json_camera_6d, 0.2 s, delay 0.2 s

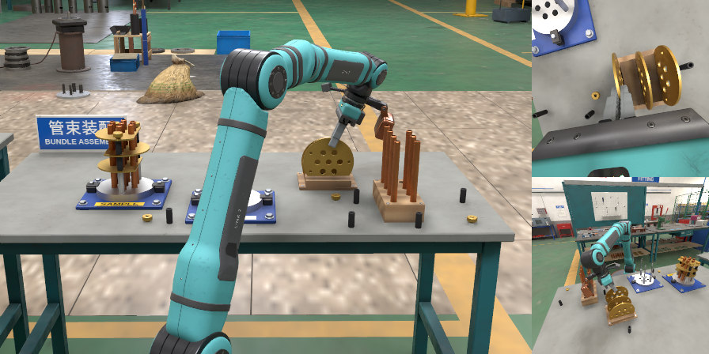R 190 -98 1984, -41 87 29, 1 -32 95, 4. Base. Camera 680, 0 -95 -32
{"arm": {"position": [0.190, -0.098, 1.984], "rotation": [-0.914, -0.386, -0.124, 0.006, -0.317, 0.948], "gripper": 0.004}, "base": [0.000, 0.000, 0.000]}

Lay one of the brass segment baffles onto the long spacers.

{"arm": {"position": [0.174, -0.170, 1.947], "rotation": [-0.911, -0.260, -0.321, -0.239, -0.303, 0.922], "gripper": 0.000}, "base": [0.000, 0.000, 0.000]}
